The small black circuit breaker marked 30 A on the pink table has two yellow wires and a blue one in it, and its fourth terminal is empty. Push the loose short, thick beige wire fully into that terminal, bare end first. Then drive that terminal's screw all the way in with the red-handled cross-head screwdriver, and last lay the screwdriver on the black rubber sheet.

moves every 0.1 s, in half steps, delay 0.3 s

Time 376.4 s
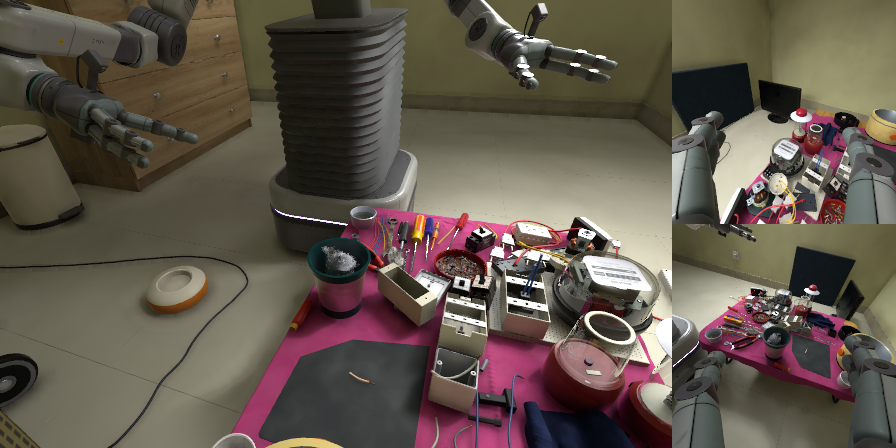C533 R435543376590541489497479402126t500425646i512574647m488574647e396514479 L597532409526520406404505474126t500575645i512426647m488426647e576486553

R501496501 L500498503
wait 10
L500496500e519498497
Le533492494
Le540488493
L492498494t500495500i500505500m500505500e517506492
R499498501 L471498477t500489500i500511500m500511500
L455498465t500488500i500512500m500512500
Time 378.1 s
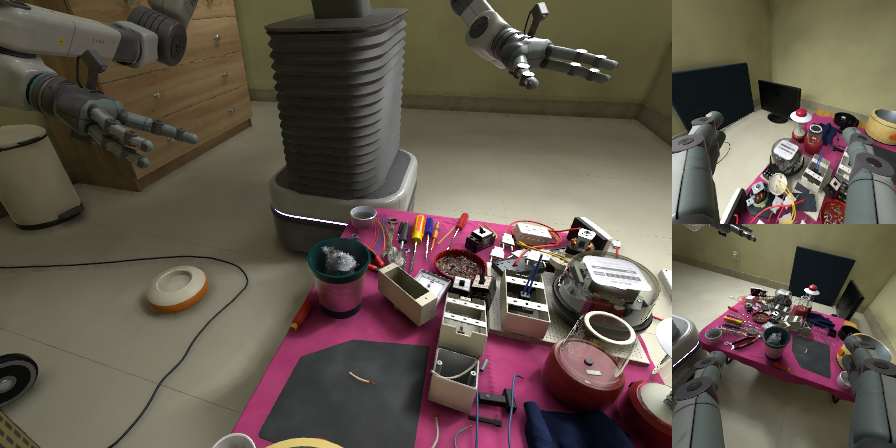C533 R435543376590541489497479402126t500425646i512574647m488574647e396514479 L597532409526520406404505474126t500575645i512426647m488426647e580485552

L445498461t500490500i500511500m500511500
L455496468t500493500i500511500m500511500
L477496483t500495500i500511500m500511500
Lt500495500i500511500m500511500
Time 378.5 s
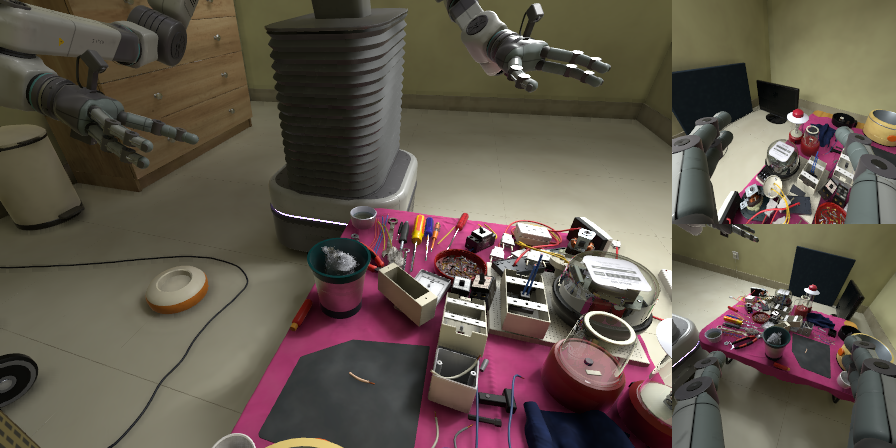C533 R435544376590541489497479402126t500425646i512574647m488574647e396514479 L592532405526520406404505474111t500565646i512436647m488436647e576491550

Lt500494500i500511498m500511498
Lt500492499i500511493m500511493
Lt500491500i500512488m500512488
Lt500491498i500512486m500512486
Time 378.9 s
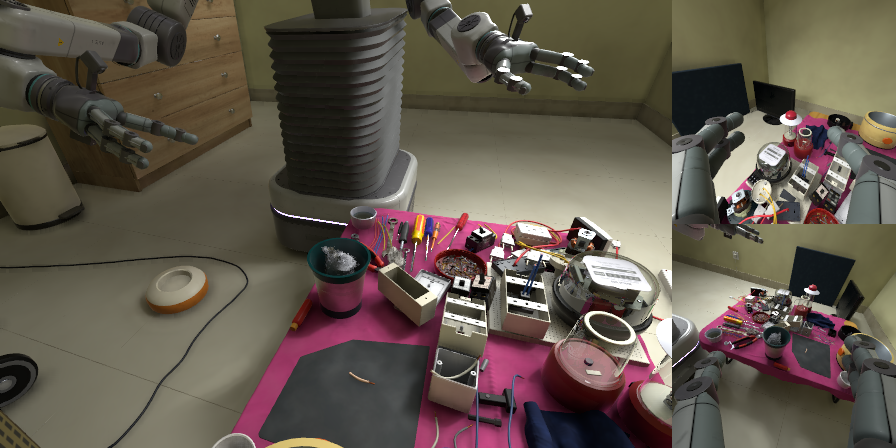C533 R435544376590541489497479402126t500425646i512574647m488574647e396514479 L586532400526520406404505474090t500557646i512449647m488449647e564500548

L501496504t500491494i500511490m500511490
Lt500491491i500511495m500511495
Lt500491488i500510499m500510499
Lt500489489i500511500m500511500
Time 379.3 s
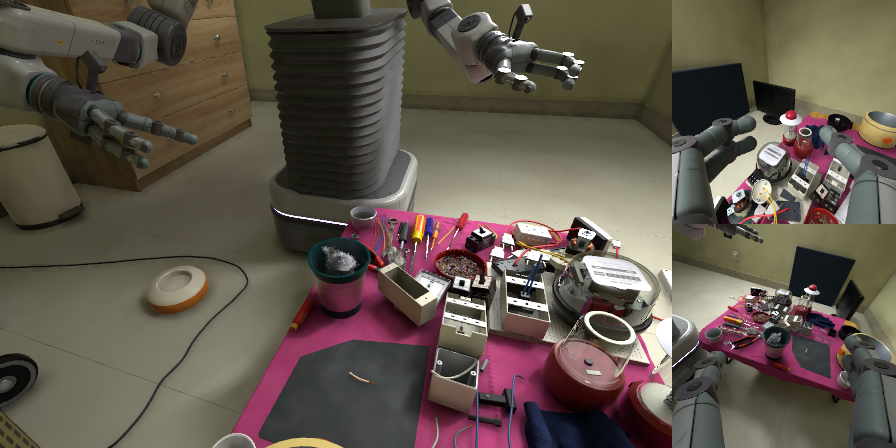C533 R435544376590541489497479402126t500425646i512574647m488574647e396514479 L586532400526520406404505474064t500547645i512466635m488466635e564500548

Lt500491493i500505500m500505500
Lt500492497i500505500m500505500
Lt500494500
L501500501498500504500t500495500
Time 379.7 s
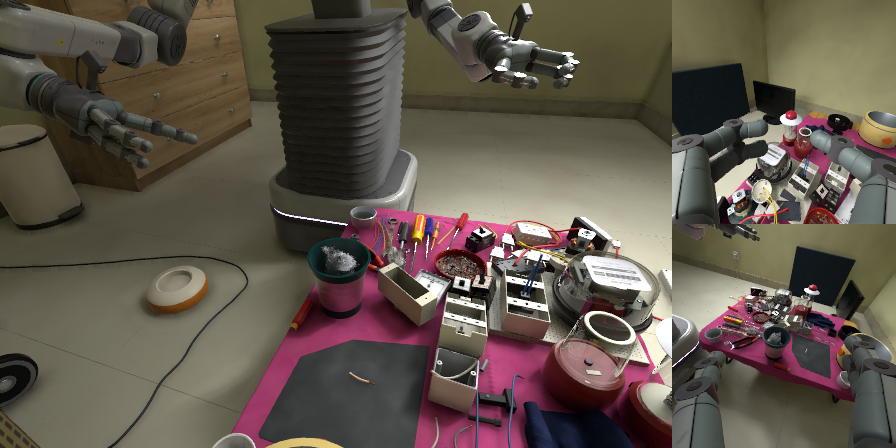C533 R435544376590541489497479402126t500425646i512574647m488574647e396514479 L586532401526520406404505474038t500534633i512478631m488478631e564499548

L500502497495496510500t500493500
L500506492492494518500t500494500
L498510486489490529500t500495500
L498518480487486539500t500499499i500502499m500502499
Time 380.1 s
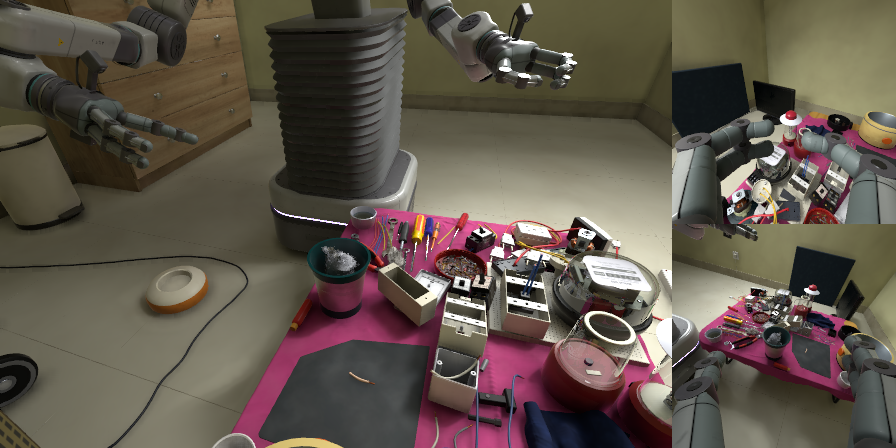C533 R435544376590541489497479402126t500425646i512574647m488574647e396514479 L586532401526520406404504474025t500525630i512483631m488483631e565499548

L495524474484482547500t500497497i500504498m500504498e477544466
L493528469481480556500t500499500i500501500m500501500e488546460
L489534461480478564500t500499501i500499501m500499501e487550453
L484544455478476574500i500498501m500498501e481554444
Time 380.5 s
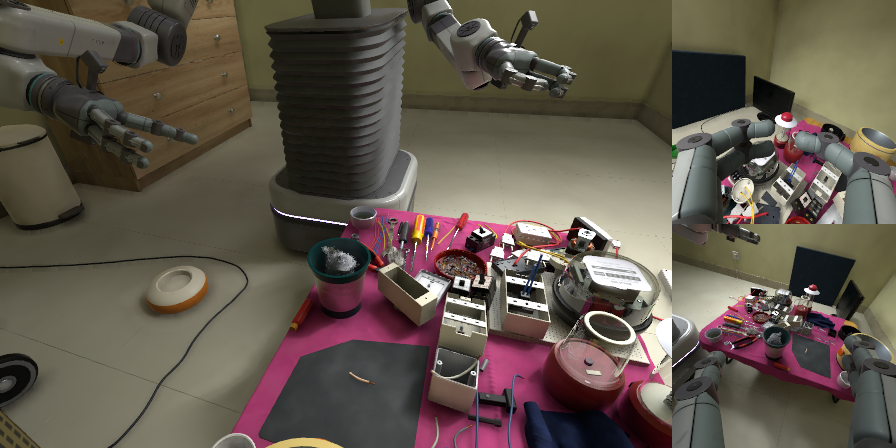C533 R435544376590541489497479402126t500425646i512574647m488574647e396514479 L586534397529519406407483468018t500519630i512484631m488484631e564504544

L475552449478474580500e480556437
L467560443478470585500e479556430
L456564437479468590500e478556423
L444570432480468594500e478554414
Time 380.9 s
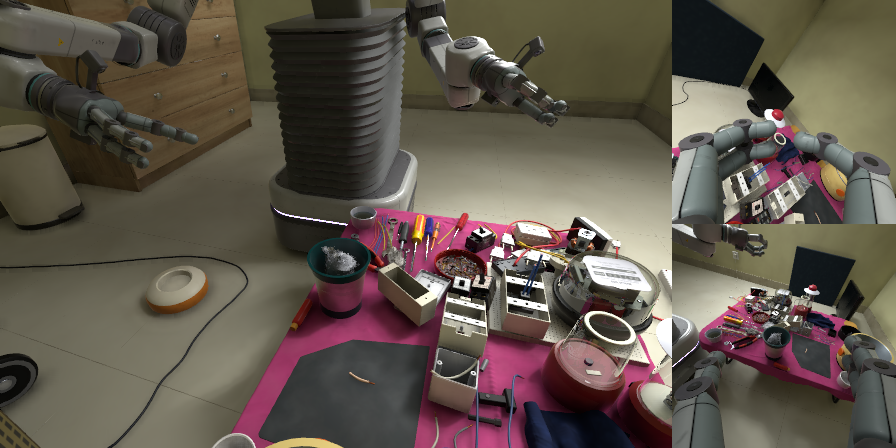C533 R435543376590541489497479402126t500425646i512574647m488574647e396514479 L584542389535520408430440461016t500518629i512484631m488484631e562513536

L432576429484466596500e477550407
L420574427489464594500e475544401
L404572425492464594500e474540394
L396570427496462590500e475534393
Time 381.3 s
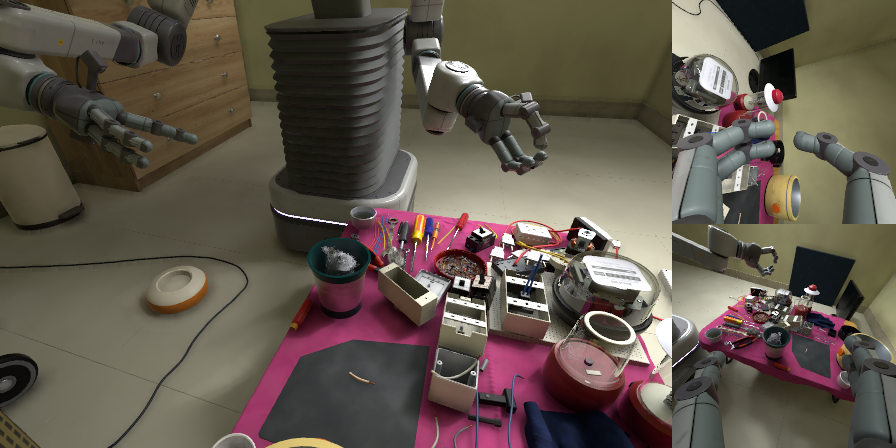C533 R435544376590541489497479402126t500425646i512574647m488574647e396514479 L575556376538530413491407464017t500518630i512484631m488484631e558524520

L390562430500460586500e475526387
L384552433506460581500e474516386
L380546437511458580500e473508381
L381538444514458571500e473500381
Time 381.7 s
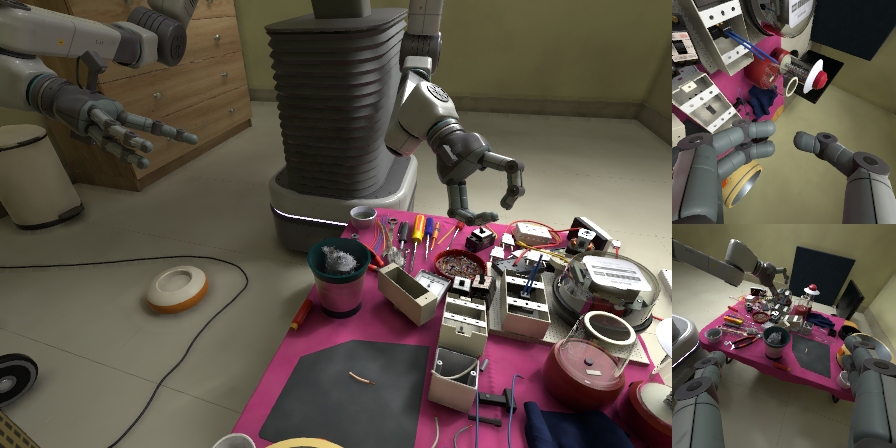C533 R435544376590541489497479402126t500425646i512574647m488574647e396515479 L556573361534550420559423477017t500518630i512484631m488484631e553532500

L389528450517458563500e473492384
L401518457520456555500e474484388
L408508462522454548500e474478388
L423502470522456539500e476472397
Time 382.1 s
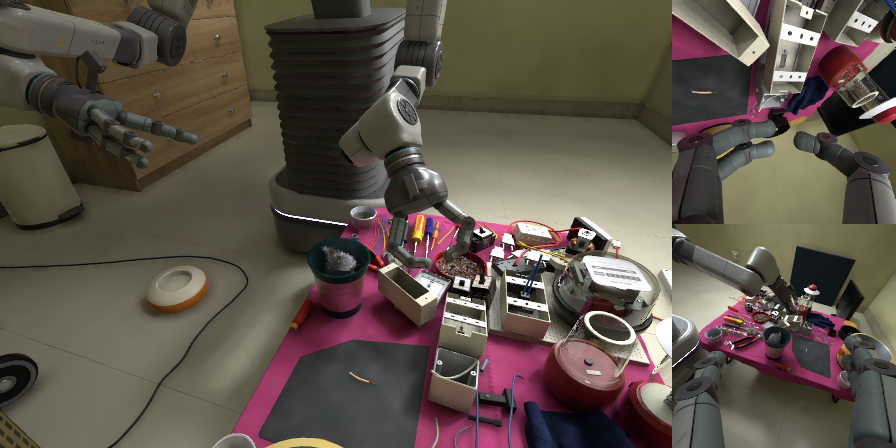C533 R435544376590541489497479402126t500425646i512574647m488574647e396514479 L531584348523570432595468499017t500518630i512484631m488484631e548534477

L436494474521456532500e477466404
L447486478521456526500e479462408
L461480481522456521500e480458413
L475480485519460515500e482460424
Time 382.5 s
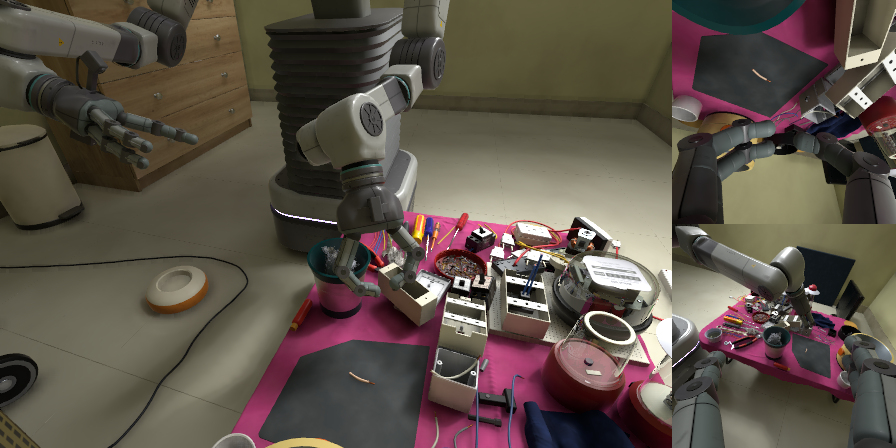C533 R435544376590541489497479402126t500425646i512574647m488574647e396515479 L511588340516585450596499528017t500518630i512484631m488484631e543530455

L481474485515462511500e483458431
L489474488514464506500e484460441
L496472490513466505500e485460446
L499474493511472503500e487462453
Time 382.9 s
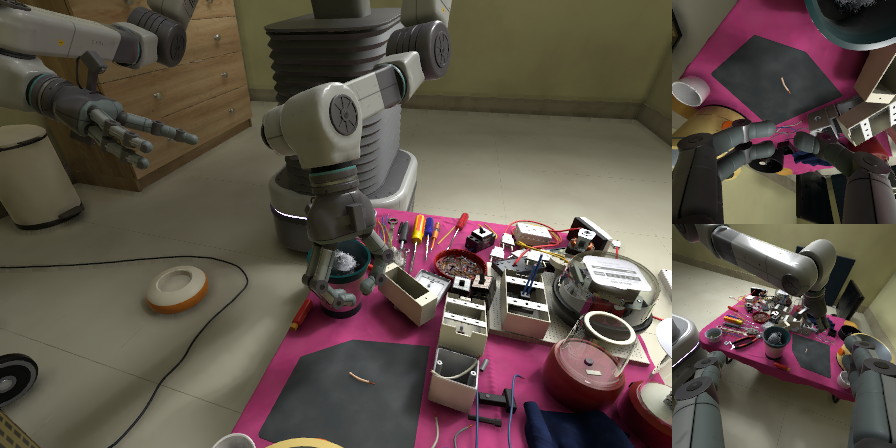C533 R435544376590541489497479402126t500425646i512574647m488574647e396515479 L502585336515593468582506556017t500518630i512484631m488484631e539523439

L500476494510476502500e488466463
L502478496506482500500e489472470
L503484497503486500500e490480477
L503488500503492500500e491484484
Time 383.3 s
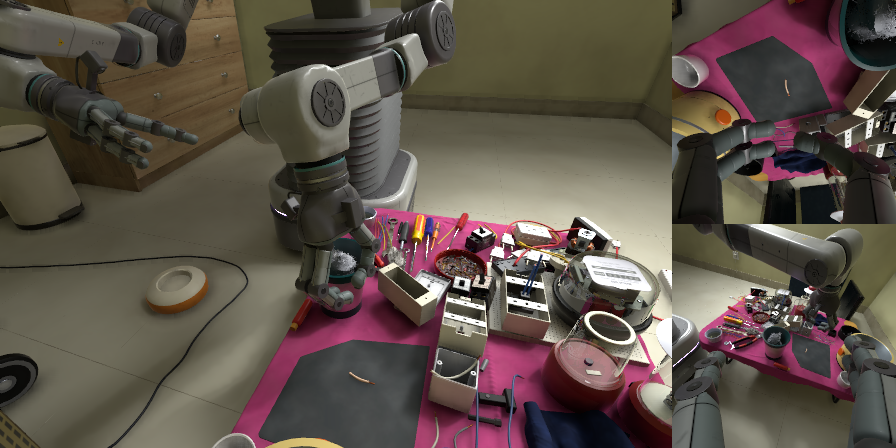C533 R435544376590541489497479402126t500425646i512574647m488574647e396514479 L501581334518596480566503575017t500518630i512484631m488484631e537516429

Le492490488
hold
hold
hold
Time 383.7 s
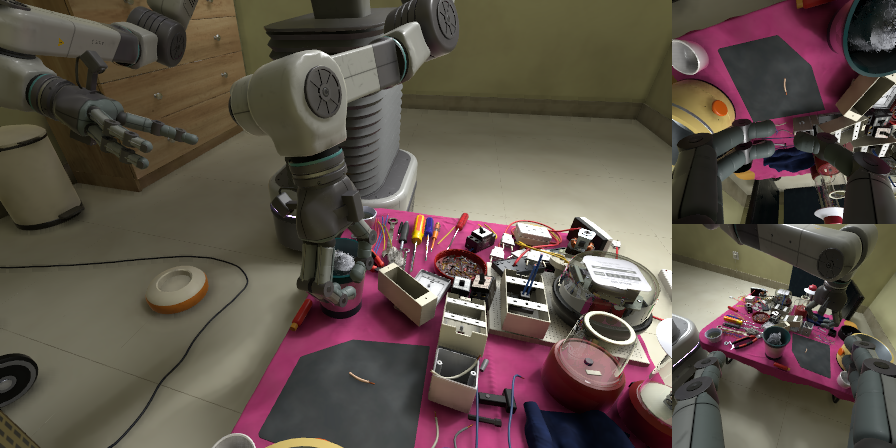C533 R435544376590541489497479402126t500425646i512574647m488574647e396514479 L501578333520597486558500582017t500518630i512484631m488484631e536512425

hold
hold
L501496501
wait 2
R503502503 L500502503
R501520504e510528491 L501520504e485524498
R501540504501500499500e512560492 L501540507503500500500e482558501
R503550503e508582490 L501552507e483584502
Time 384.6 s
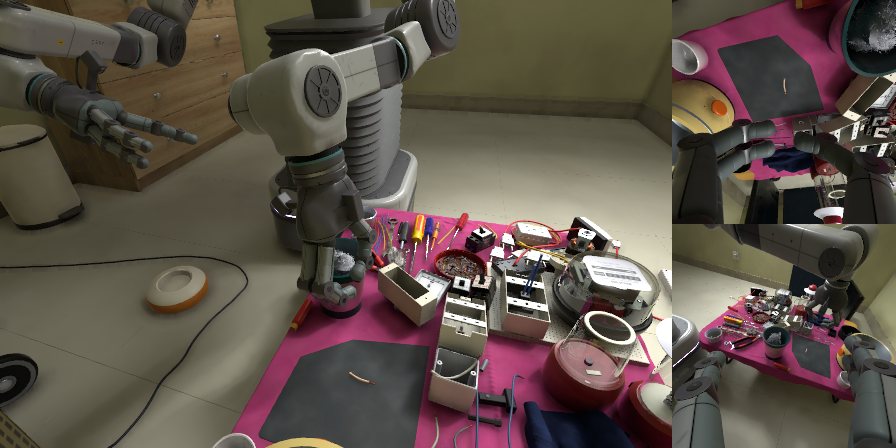C533 R435544376590541489497479402126t500425646i512574647m488574647e396515479 L501578333520597486558500582017t500518630i512484631m488484631e537512425

R500528497500500500500e500570492 L500528497e486574499
R499496499e499538493 L500496494496500501500e484540501
R499482501496500501500 L499480496
hold
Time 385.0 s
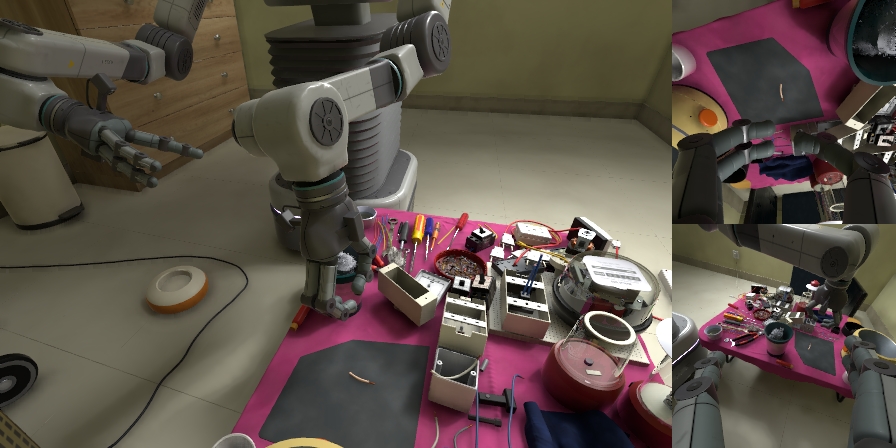C533 R435552377591541489497481402126t500425646i512574647m488574647e398525479 L501586334520597488558498582017t500518630i512484631m488484631e534523426

R503498503500500500500
hold
hold
L501502501
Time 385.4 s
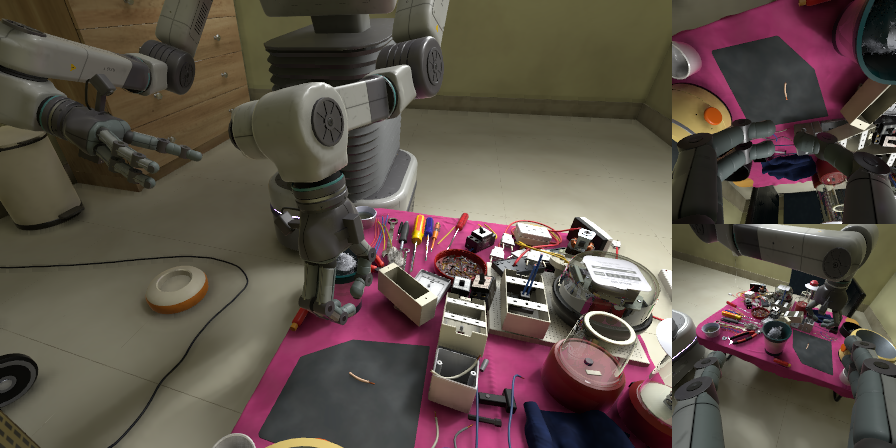C533 R435551376590541488497478402126t500425646i512574647m488574647e397530479 L501585333519597486558500582017t500518630i512484631m488484631e533529427

L501508501500500503500
L501524501503498506500
L503540500504498510500
L503558497505500512500
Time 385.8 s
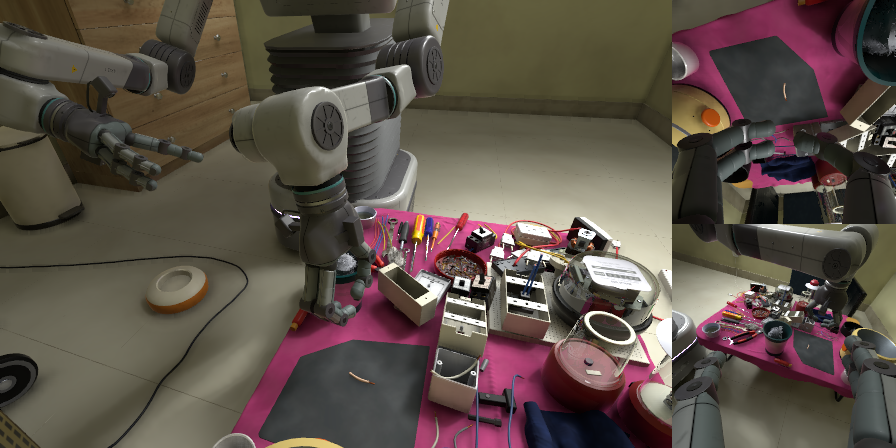C533 R435552376590541488497479402126t500425646i512574647m488574647e397530479 L501586333519597486558500582017t500518630i512484631m488484631e533529427

L506570497506500516500
L504576499506500516500
L504576499506498516500
L501568499505498514500
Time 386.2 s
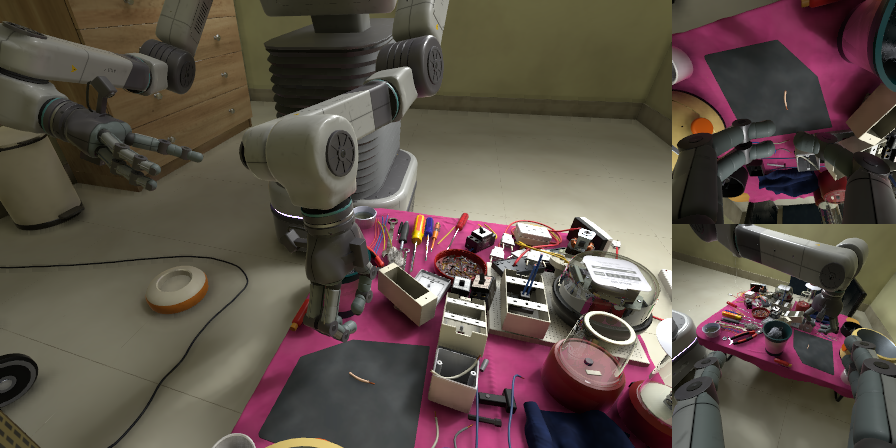C533 R435552376590541488497479402126t500425646i512574647m488574647e397530479 L501594333514598489557501582017t500518630i512484631m488484631e533528426

L501560499504500513500
L501548501502500509500
L503534503
L501518504500500503500
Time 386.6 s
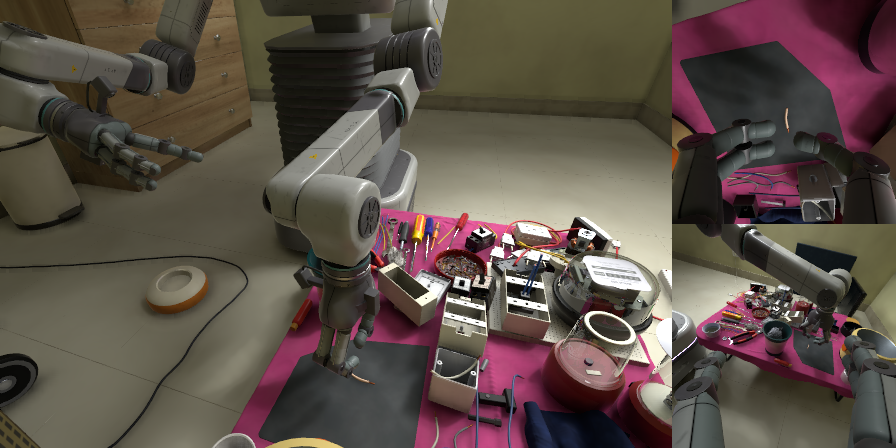C533 R435552376590541488497479402126t500425646i512574647m488574647e397530479 L502611332503600494556503583017t500518630i512484631m488484631e531524422

L503508506
L503500506
hold
hold
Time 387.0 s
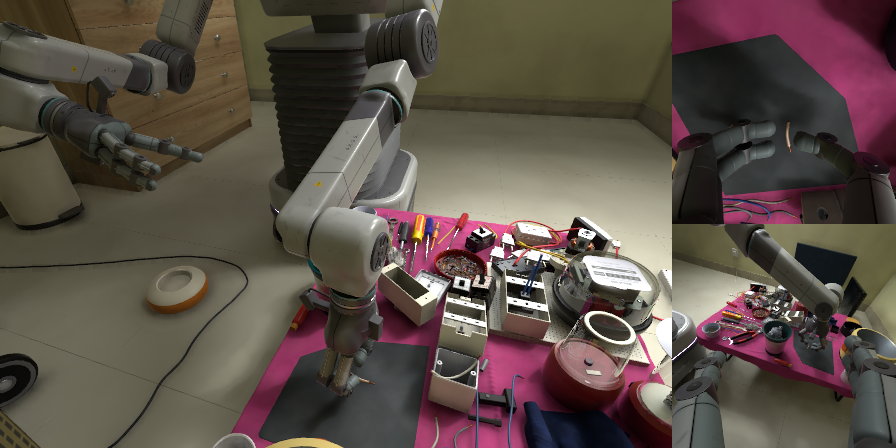C533 R435552376590541488497479402126t500425646i512574647m488574647e397530479 L501620331499600496556504583017t500518630i512484631m488484631e527518417

hold
L502494509497500500500
L505498509496500501500
L507502510
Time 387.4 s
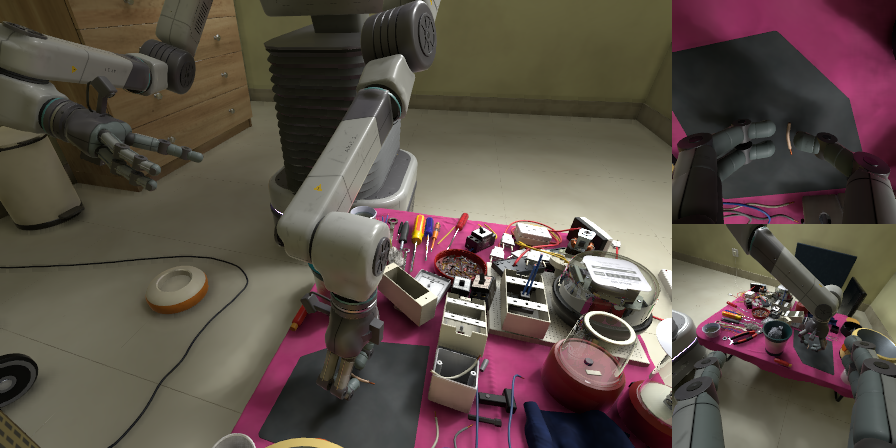C533 R435552376590541488497479402126t500425646i512574647m488574647e397530479 L501621331499600496556504583017t500518630i512484631m488484631e525516415

L505502506
L503502506499500501500
L504500507
L502498509
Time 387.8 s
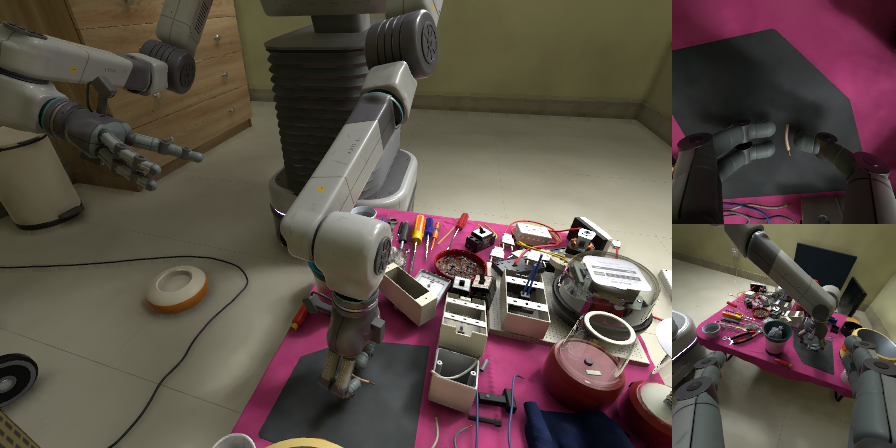C533 R435552376590541488497479402126t500425646i512574647m488574647e397530479 L502622331498600494556506583017t500518630i512484631m488484631e527519417

hold
L502492509
hold
L502492509
